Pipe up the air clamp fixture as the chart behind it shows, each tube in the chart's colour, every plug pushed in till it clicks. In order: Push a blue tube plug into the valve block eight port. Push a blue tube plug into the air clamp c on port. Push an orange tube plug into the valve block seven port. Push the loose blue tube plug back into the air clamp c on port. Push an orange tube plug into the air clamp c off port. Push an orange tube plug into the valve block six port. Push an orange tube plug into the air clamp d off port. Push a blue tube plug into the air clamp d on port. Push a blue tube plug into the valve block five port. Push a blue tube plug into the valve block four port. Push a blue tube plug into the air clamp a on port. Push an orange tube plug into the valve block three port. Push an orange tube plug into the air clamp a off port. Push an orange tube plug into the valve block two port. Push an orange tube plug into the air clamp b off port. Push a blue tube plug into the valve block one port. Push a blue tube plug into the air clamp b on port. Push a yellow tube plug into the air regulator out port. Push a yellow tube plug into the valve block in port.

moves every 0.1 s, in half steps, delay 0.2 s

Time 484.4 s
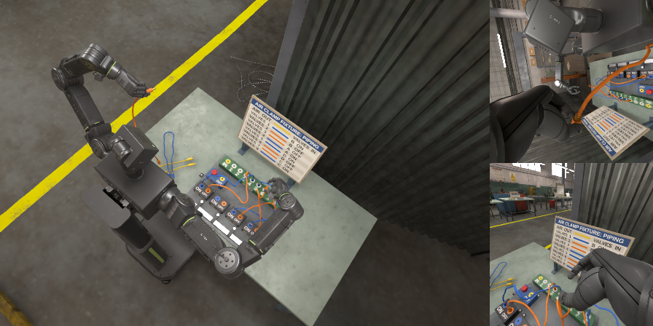C564 R554803370447582522539500592014t512521604i513558605m505536562r492534556l482532550e515779289 L431745438566567534454500589002t513471604i514450605m506462553r492465547l482465543e345766464

hold
hold
hold
hold
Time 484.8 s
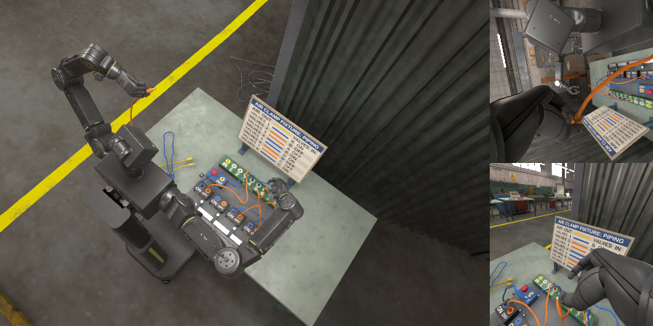C564 R554803370447582522539500592014t512521604i513558605m505536562r492534556l482532550e515779289 L431745438566567534454500589002t513471604i514450605m506462553r492465547l482465543e345766464

hold
hold
L509502520
L521506545
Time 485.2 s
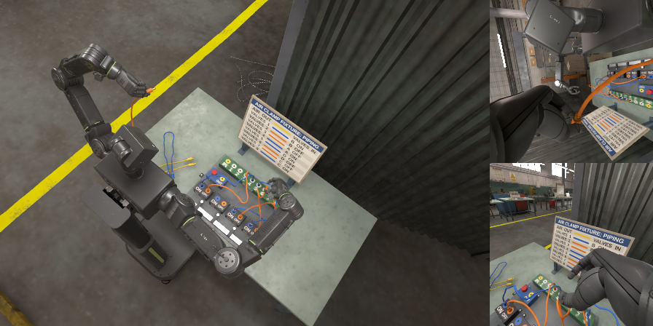C564 R554803370447582522539500592014t512521604i513558605m505536562r492534556l482532550e515779289 L431745438566567534454500589002t513471604i514450605m506462553r492465547l482465543e345766464

L539510578499500499500
L554512606499498499500e528510523
L563516623e535506525
L567516630499498499500e543504524
